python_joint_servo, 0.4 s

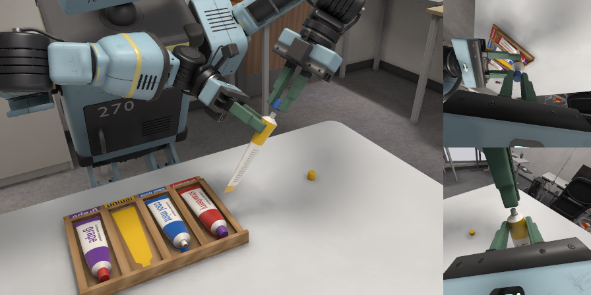R joints 141 1 -101 109 -143 73 -110, 514 148 179, 84 40 -37, 54 -69 48, 36. L joints -12 138 49 92 155 -67 143, 521 179 224, 0 -57 -82, 91 34 -24, 16. Torso joints 382. Base. Camera 1117 -204 553, -78 35 -51, 43 90 -5
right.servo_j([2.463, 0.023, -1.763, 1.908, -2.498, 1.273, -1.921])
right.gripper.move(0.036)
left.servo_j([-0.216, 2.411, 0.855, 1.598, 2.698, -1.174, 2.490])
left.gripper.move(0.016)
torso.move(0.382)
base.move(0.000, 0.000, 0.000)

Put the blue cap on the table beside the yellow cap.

right.servo_j([2.468, 0.024, -1.760, 1.909, -2.495, 1.275, -1.924])
right.gripper.move(0.030)
left.servo_j([-0.165, 2.307, 0.898, 1.656, 2.531, -1.334, 2.529])
left.gripper.move(0.010)
torso.move(0.381)
